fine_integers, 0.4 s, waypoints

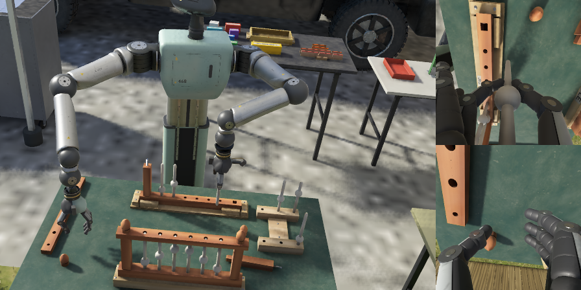R 560 -481 865, 17 3 -99, -16 99 1, 49, tips 0 -34 145, 23 33 147, 0 33 147, -23 33 147. L 453 86 985, 0 0 -100, 98 -19 0, 7, tips 0 12 144, 23 -89 140, 0 -12 146, -23 -79 145. Base. Camera 1878 -232 2199, -80 17 -57, 14 99 9
55990,-48056,86458,-2377,29604,305,4902,0,-3414,14474,2303,3252,14654,0,3258,14672,-2303,3287,14671,45313,8596,98533,-24186,-20045,-33,702,0,1232,14432,2303,-8911,13998,0,-1241,14583,-2303,-7886,14496,0,0,0

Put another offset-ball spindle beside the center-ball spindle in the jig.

56000,-48046,86459,-2347,29593,323,4923,0,-3454,14480,2303,3279,14657,0,3286,14675,-2303,3268,14675,35923,-3983,99913,-24198,-20035,27,0,0,-45,13792,2303,-8936,13997,0,718,13628,-2303,-7876,14504,-7,6,1
